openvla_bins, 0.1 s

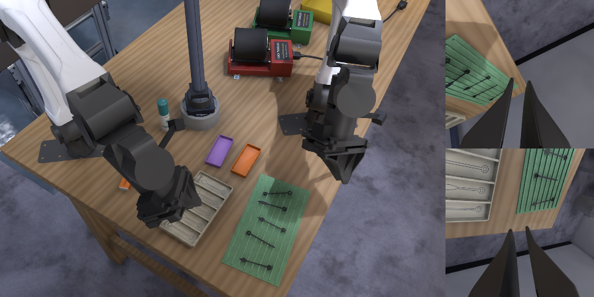R -53 97 667, 49 69 54, 86 -31 -40, 14. L 235 55 709, -11 94 33, 47 34 -81, 15. Camera 708, 1 -61 -79

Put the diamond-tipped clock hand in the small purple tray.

139 134 128 115 108 115 47 128 128 128 128 128 128 49
